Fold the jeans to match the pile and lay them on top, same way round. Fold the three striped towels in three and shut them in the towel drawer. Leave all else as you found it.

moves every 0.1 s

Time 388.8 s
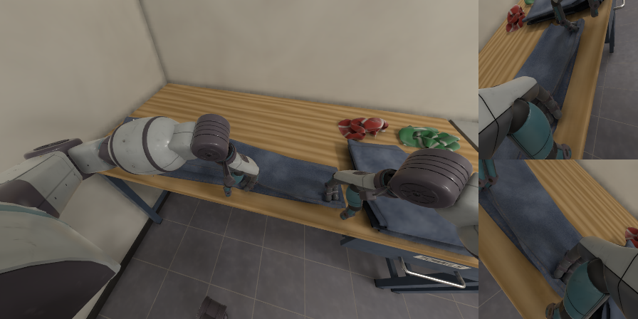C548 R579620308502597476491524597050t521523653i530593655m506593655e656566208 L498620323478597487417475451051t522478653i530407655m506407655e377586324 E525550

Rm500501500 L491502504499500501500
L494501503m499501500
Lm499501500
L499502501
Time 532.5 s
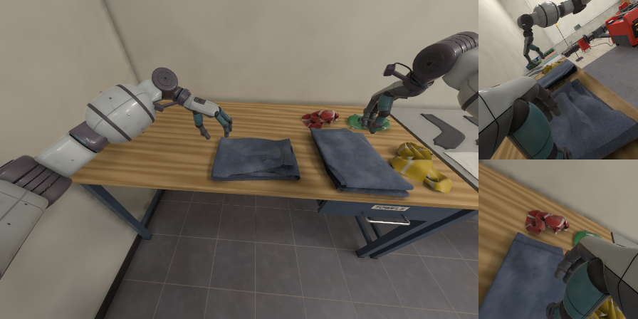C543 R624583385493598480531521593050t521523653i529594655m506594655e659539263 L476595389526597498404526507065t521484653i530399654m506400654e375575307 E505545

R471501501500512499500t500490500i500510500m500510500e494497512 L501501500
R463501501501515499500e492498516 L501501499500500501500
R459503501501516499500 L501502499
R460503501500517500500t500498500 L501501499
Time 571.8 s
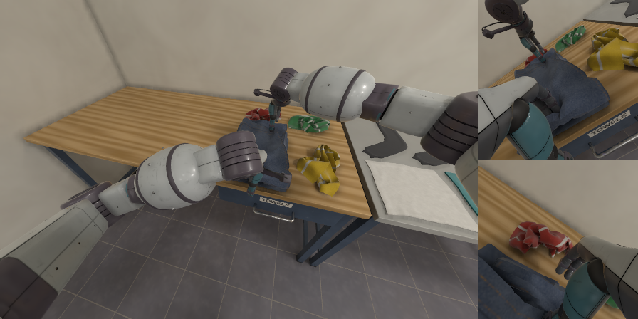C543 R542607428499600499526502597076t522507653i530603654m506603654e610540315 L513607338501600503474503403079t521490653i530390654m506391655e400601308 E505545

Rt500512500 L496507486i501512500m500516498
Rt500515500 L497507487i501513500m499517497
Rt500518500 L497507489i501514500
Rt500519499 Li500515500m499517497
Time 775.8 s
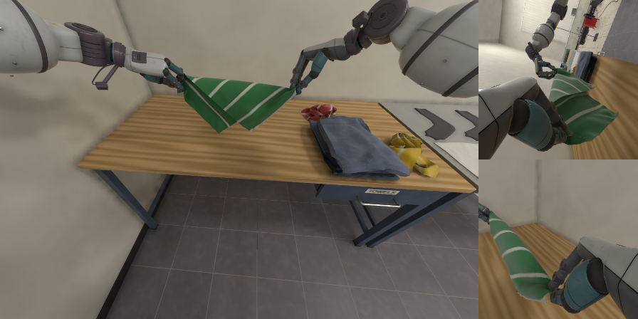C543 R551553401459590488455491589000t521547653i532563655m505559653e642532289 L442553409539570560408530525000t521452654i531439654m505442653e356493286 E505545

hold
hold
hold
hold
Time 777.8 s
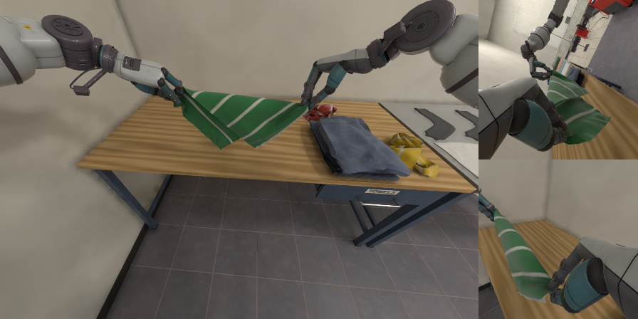C543 R555555375462592489452491587000t521547653i532563655m505558653e656533270 L446555383536579550407526526000t521452654i531439654m505442653e344503273 E505545

R503505472500498499500 L504504472495503503500e492511491
R503506472 L504506473496502502500e492511490
R503507473499499498500 L503507474496501502500e491513489
R503508473499499497500 L503508474497501502500e490516488
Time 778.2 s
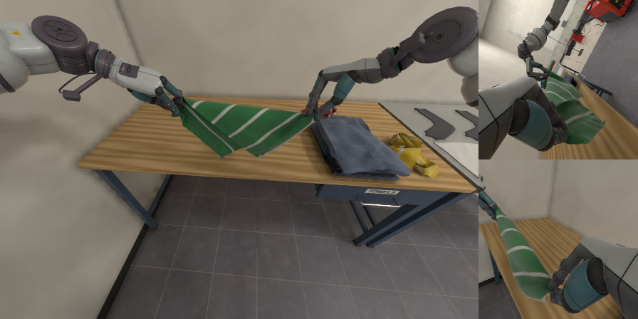C543 R556558362464593488450492586000t521547653i532563655m505558653e660533261 L448558370534583544407523527000t521452654i531439654m505442653e340508268 E505545

R502511472499499497500 L502511472498501501500e488522485
R501515471498499497500 L502515470e487528483
R501518472498500496500 L501518471e487528481
R501521474498500496500 L501521473e490526484
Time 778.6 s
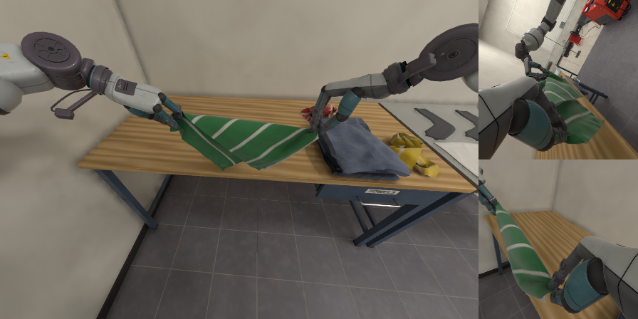C543 R557563352468594487450495586000t521547653i532563655m505558653e664534253 L449563359533584543407523528000t521452654i531439654m505442653e335518262 E505545

R500523479498500496500 L501523479e492524487
R500524486498500496500 L500524486e495517491
R500527494499499496500 L500527494e498510497
R500527500501498496500 L500527500e500504501
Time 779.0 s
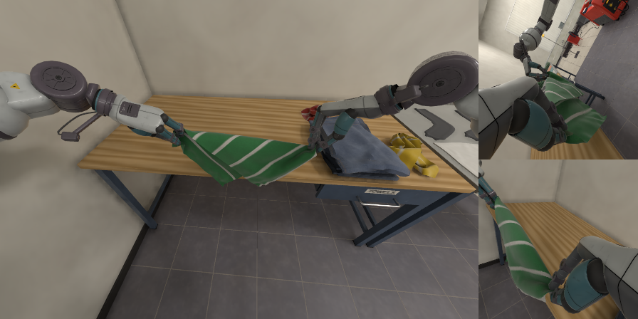C543 R557575345474596486449499586000t521547653i532563655m505559653e665535249 L449576353533584543407523528000t521452654i531439654m505442653e333526258 E505545

R500529503502498496500 L500530503e501503504
R500531505502498496500 L500531505
R500531506502498496500 L500531507
R500530508502497496500 L500530508
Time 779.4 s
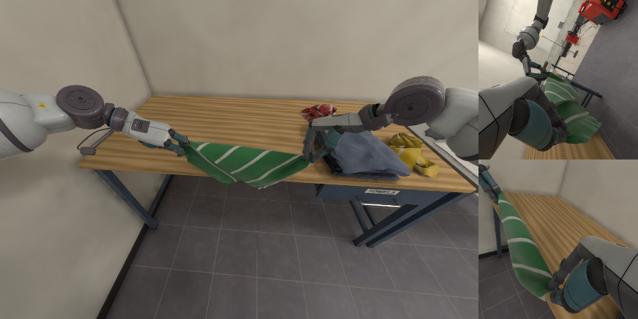C543 R557588347480597487446500584000t521547653i532563655m505559653e664539251 L449588355534584542407523528000t521452654i531439654m505442653e334527260 E505545

R500527510502498496500 L501528510
R501525512502499497500 L501525512
R501523516502499497500e495505512 L502523516
R502522521502499498500e494504514 L503521520
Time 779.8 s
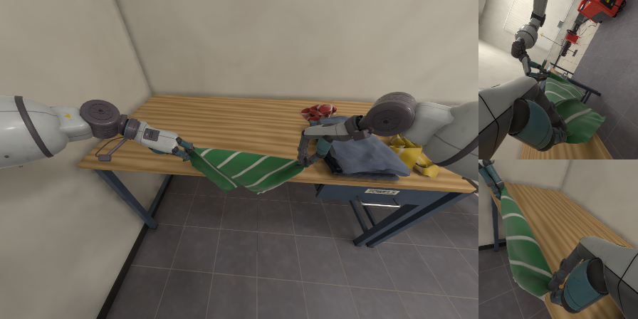C543 R558598352485598489444500583000t521547653i532563655m505559653e662542256 L450598360534584542407523528000t521452654i531439654m505442653e336529267 E505545

R502520525502499498500 L504520525
R502519527502498498500 L504519528
R502516528502499498500 L504517528
R502513528502499498500 L504514527e513502523
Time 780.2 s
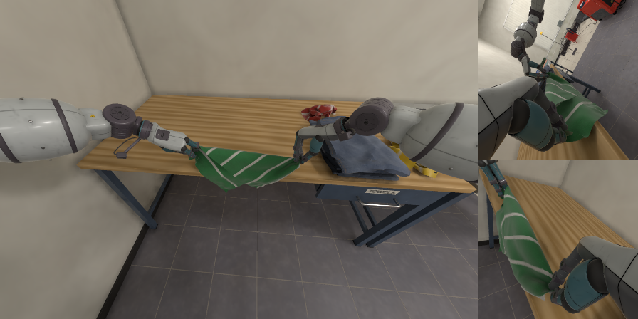C543 R559606363487599491443500582000t521547653i532563655m505559653e659545263 L452606371534584542407523528000t521452654i531439654m505442653e341531277 E505545

R502511527 L503511527e514501523
R503509527501500499500 L503509527
R503509528 L503508528
R503508529e490503517 L502508529
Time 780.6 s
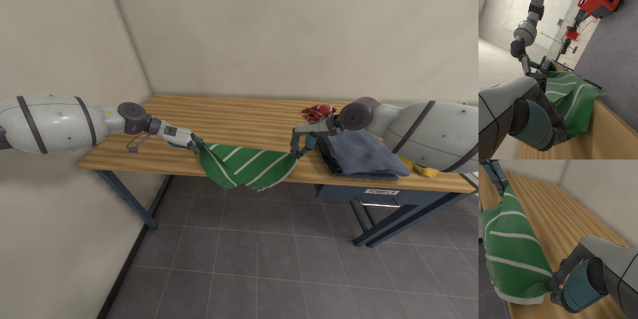C543 R560611375489599492442500581000t521547653i532563655m505559653e654548271 L453611383534584542407523528000t521452654i531439654m505442653e347532287 E505545

R502506530e488502519 L502507530
R502504530e488503518 L502505530
R502503525e490504514 L502503525
R502502518e492502511 L501502518
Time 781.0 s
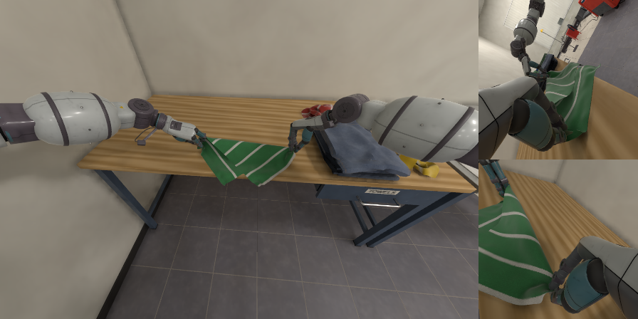C543 R561613388489599491442500581000t521547653i532563655m505559653e649549279 L454613396534584542407524528000t521452654i531439654m505442653e354534295 E505545

R501499509 L501500509
hold
hold
hold
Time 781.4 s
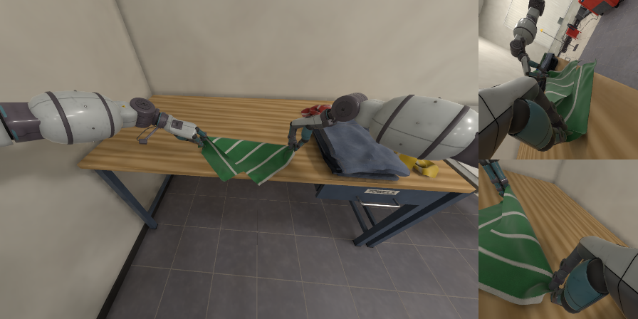C543 R561613389489599492442500582000t521547653i532563655m505559653e648549281 L454613398534584542407523528000t521452654i531439654m505442653e355535297 E505545

hold
hold
hold
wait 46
L498499499t503471487i498518491m502506496
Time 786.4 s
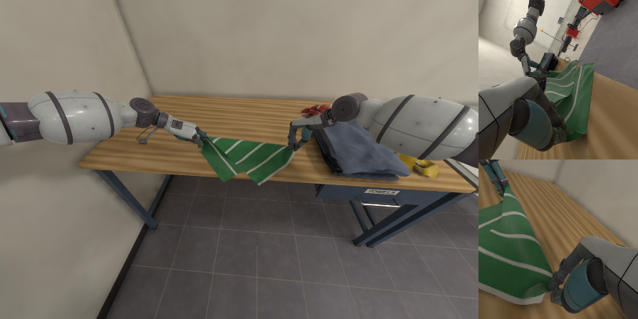C543 R561613389489599492442500582000t521547653i532564655m505559653e648549280 L454613398534584542407523528000t521452654i531439654m505442653e355535297 E505545

L496498499t502487494i499504498m501493500
L494498499t501513500i500481502m500480502
L493498498t501526501i501470500m500467502
L493497498t501531501i500470499m500471500
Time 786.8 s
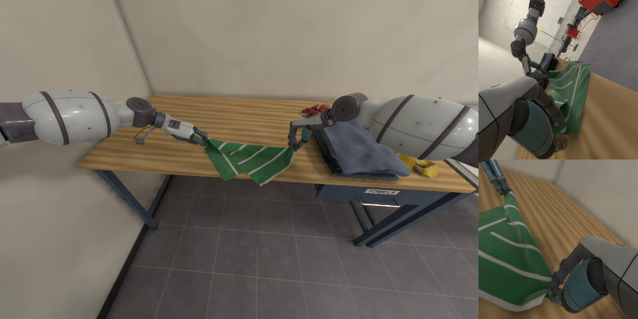C543 R561613389489599492442500582000t521547653i532564655m505558653e648549280 L452612397534584542407523528031t522467654i530416656m506416655e354534296 E505545

L493497498t500519500i500482498m500482499
L493497498t500506499i500494499m500494499
L493497497
L493497497m500501500
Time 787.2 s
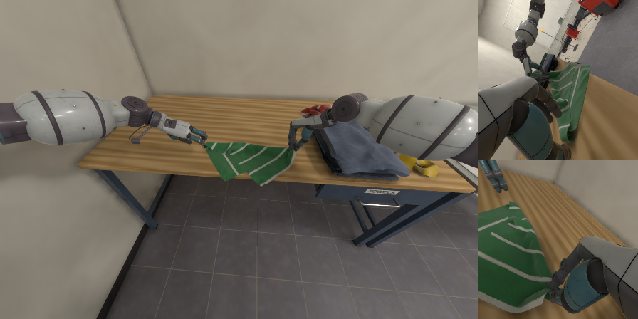C543 R561613389489599492442500582000t521547653i532564655m505558653e648549280 L449611396534584543407523528053t521478653i530405654m506405654e352534293 E505545

L493497498
L493497498i500501500
L493497498
L494498498
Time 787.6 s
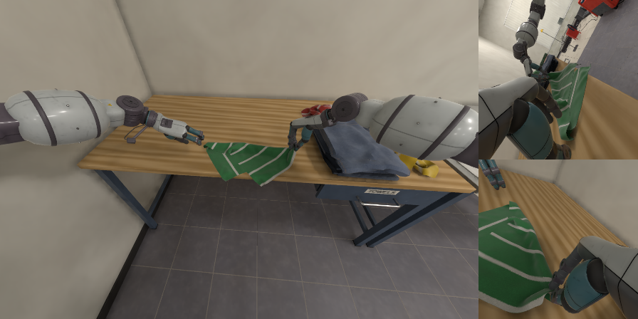C543 R561613389489599492442500582000t521547653i532564655m505558653e648549280 L446610395534584542407523528052t522478653i530406654m506406654e350534291 E505545

L496498499
L498499500
hold
hold
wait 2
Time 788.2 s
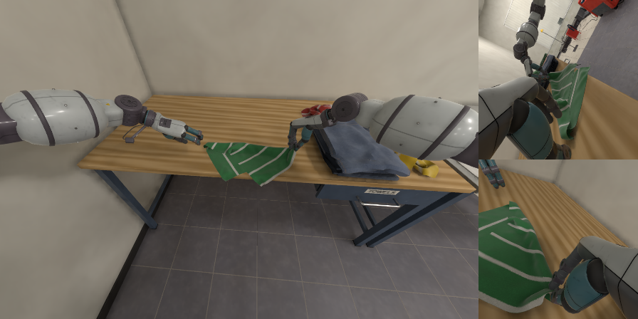C543 R561613389489599492442500582000t521547653i532564655m505558653e648549280 L445609395534584542407523528052t522478653i530406654m506406654e350534291 E505545

L500497496500497499500
L500494492500494497500
R500500500 L500490486499490495500
L501488483499488494500
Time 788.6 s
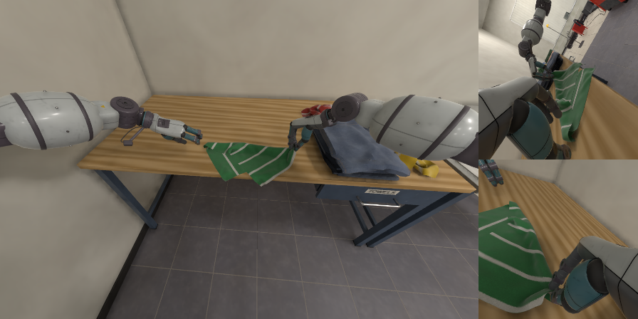C543 R561613389489599492442500582000t521547653i532564655m505558653e648549280 L445608393533583544406526522052t522478653i530406654m506406654e346533286 E505545

L501487481499487494500
L501488481499486494500
L501489482500486493500
L502491481500487493500
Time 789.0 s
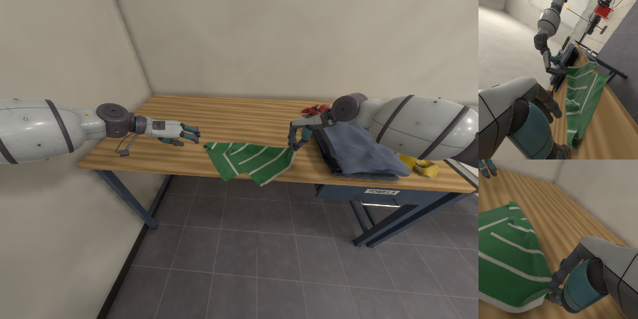C543 R561613389489599492442500582000t521547653i532564655m505558653e648549280 L445602384531581550406535500052t522478653i530406654m506406654e340533274 E505545

L502492481499487493500
L502493482499487493500
L502495481499487494500
L503496481500487494500
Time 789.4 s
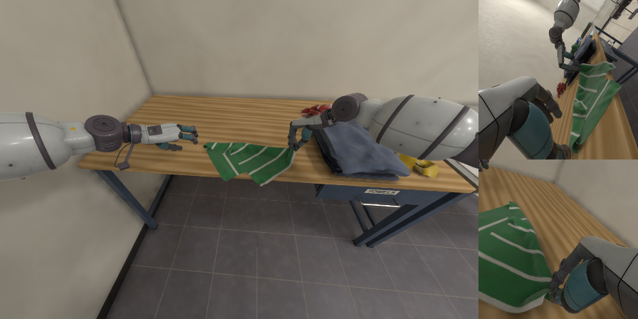C543 R561613389489599492442500582000t521547653i532564655m505558653e648549280 L446599376528579555412544481052t522478653i530406654m506406654e335532265 E505545

L503497481500487493500
L502500481500487493500
L504501482501489492500
L505502484503491492500
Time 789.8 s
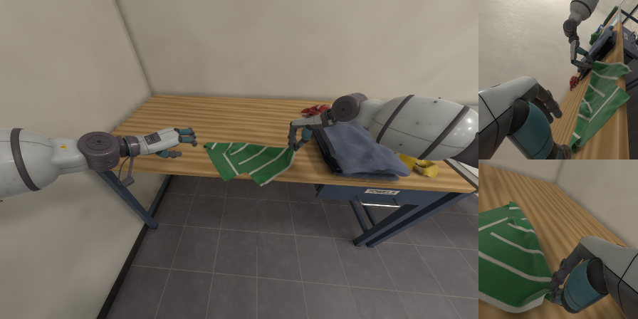C543 R561613390489599492442500582000t521547653i532564655m505558653e648549281 L447598369526576560422553466052t522478653i530406654m506406654e333532258 E505545

L507504483503492491500
L511503481504492490500
L515505479505491489500
L518506479505491489500
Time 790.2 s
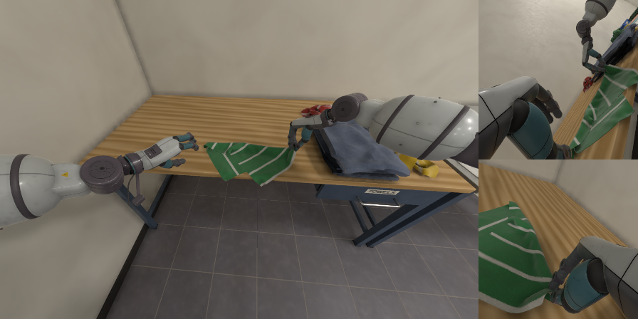C543 R561613390489599492442500582000t521547653i532564655m505558653e648549281 L452600361528569567435565460052t522478653i530406654m506406654e332539254 E505545

L521508479504491489500
L523508480504491489500
L524510481505491489500e513515531
L526511481505491489500e517518538
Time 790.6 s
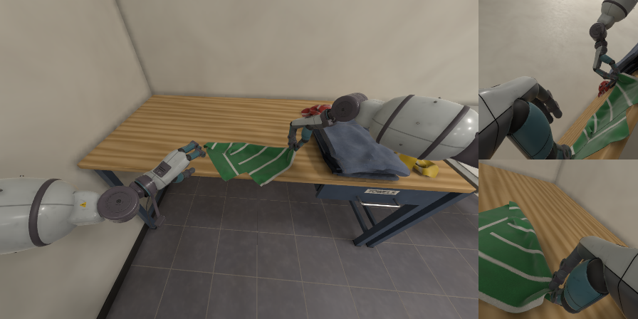C543 R561613389489599492442500582000t521547653i532564655m505558653e648549281 L461602353529560575453577457052t521478653i530406654m506406654e335544262 E505545

L527512482504490489500e522522544
L528512483504490489500
L528513485504490490500
L528514486504490490500
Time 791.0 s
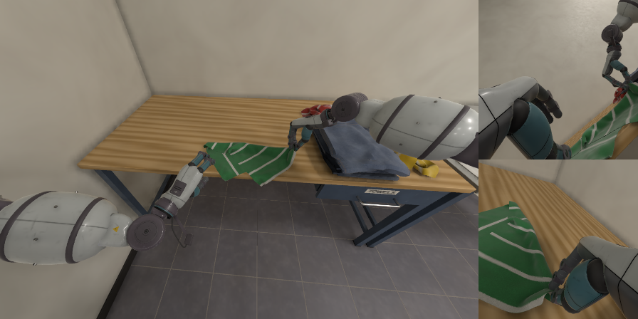C543 R561613389489599492442500582000t521547653i532564655m505558653e648549280 L471606347528551581470585456052t521478653i530406654m506406654e345556280 E505545

L528514488505491490500e539543540
L528514490506491491500e542544537
L529516491507492494500e544545531
L530519491508493496500e545545526
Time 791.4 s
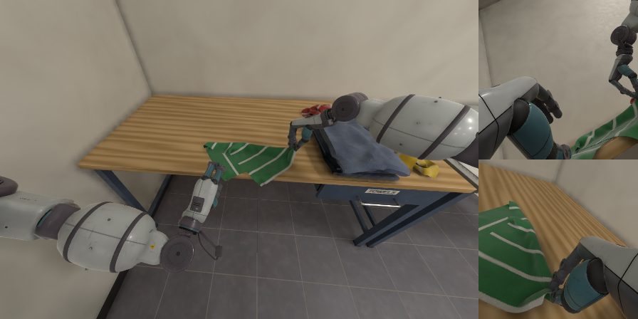C543 R561613389489599492442500582000t521547653i532564655m505558653e648549280 L484612342523540589490592461052t521478653i530406654m506406654e361573294 E505545

L531522492510494498500e544549516
L532525494511494499500e540557502
L533527494511495499500e538562490
L533527494510495498500e537561483
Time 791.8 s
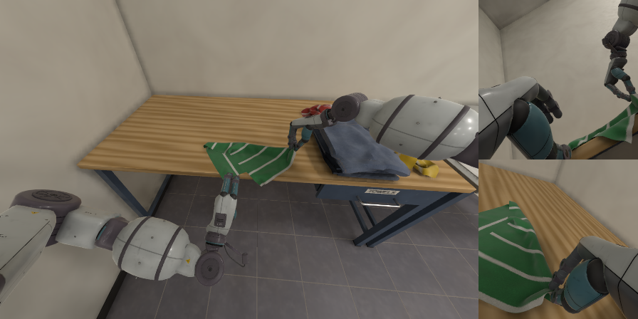C543 R561613389489599492442500582000t521547653i532564655m505558653e648549280 L497621339516526595495597475052t522478653i530406654m506406654e379597296 E505545

L533525496510495498500e537557479
L534523498511495498500e538552476
L533521502510496499500e538542482
L531516507508498499500
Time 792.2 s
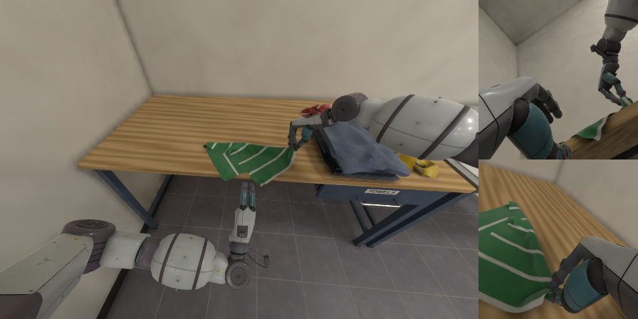C543 R561613389489599492442500582000t521547653i532564655m505558653e648549280 L509629338509512599499599488052t522478653i530406654m506406654e395619288 E505545

L527511512506499499500
L521507514504500500500
L512504511502500500500
L504501505
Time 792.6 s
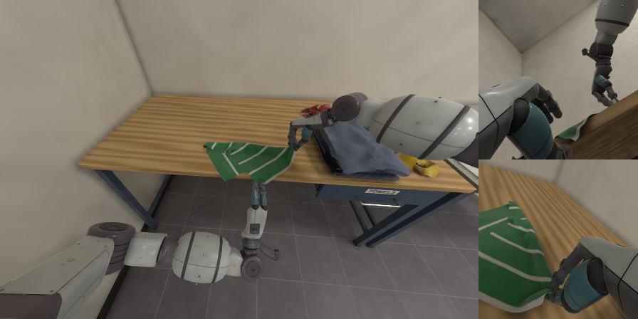C543 R561613389489599492442500582000t521547653i532564655m505558653e648549280 L519633344507504600500600496052t522478653i530406654m506406654e405623289 E505545

L501500501
hold
hold
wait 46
L501500503
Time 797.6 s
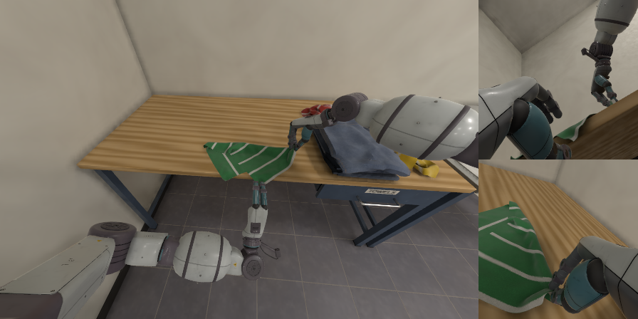C543 R561613389489599492442500582000t521547653i532564655m505559653e648549280 L520633344508504600500600496052t522478653i530406654m506406654e406623289 E505545

L502500507
L504501512e504496507
L505501515500501501500
L505501516
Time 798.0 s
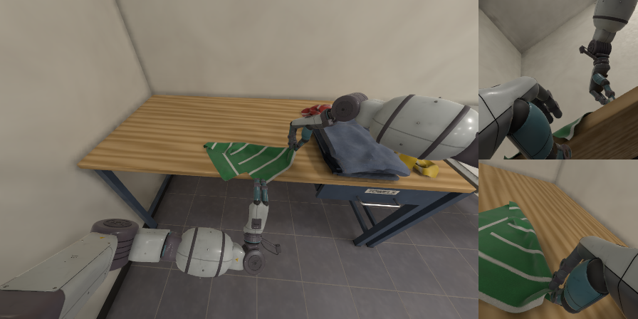C543 R561613389489599492442500582000t521547653i532564655m505559653e648549280 L521634348508504600500600496052t522478653i530406654m506406654e407622292 E505545

L504501515
L504500512
L503500509
L502500505
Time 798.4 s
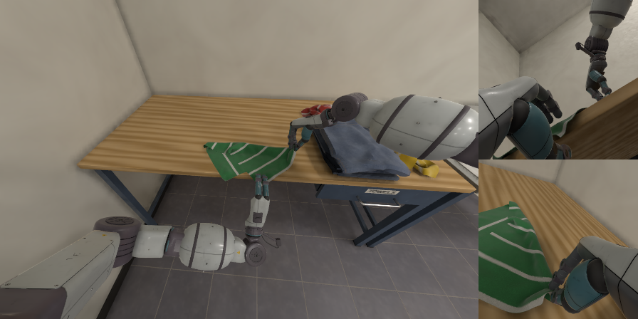C543 R561613389489599492442500582000t521547653i532564655m505559653e648549280 L523634354509504600499600496052t522478653i530406654m506406654e409622293 E505545

hold
hold
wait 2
L500499500t500498500i500502500m500502500
Lt500495500i500504500m500505500
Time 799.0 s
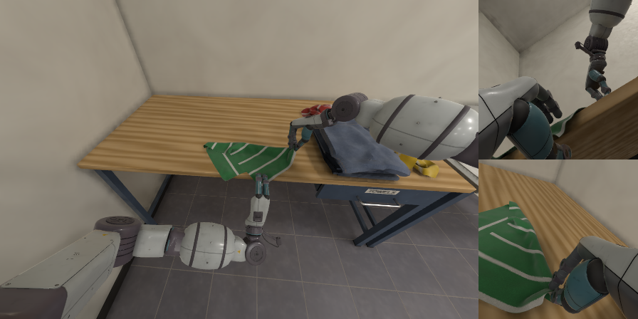C543 R561613389489599492442500582000t521547653i532564655m505559653e648549280 L523634354509504600499600496051t522478653i530406654m506406654e409621293 E505545

L500497500i500504500
L500497500t500496500i500504500m500505500
L500496500t500497500i500504500m500504500
L500496500t500497500i500504500m500504500
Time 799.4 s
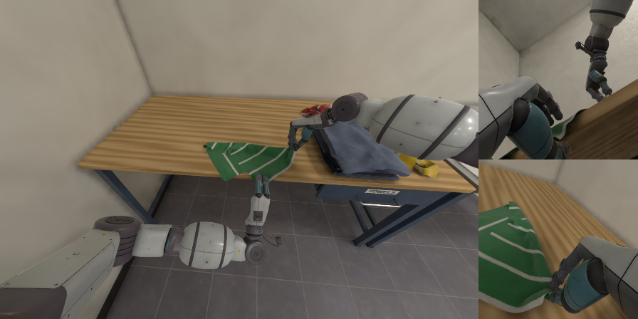C543 R561613389489599492442500582000t521547653i532564655m505559653e648549280 L523633354509504600499600496041t522473653i530412654m506412654e409621293 E505545

L500496500t500497500i500504500m500504500
L500497500t500496500i500504500m500504500
L500497500501500500500i500504500m500504500
L500497500t500496500i500504500m500504500
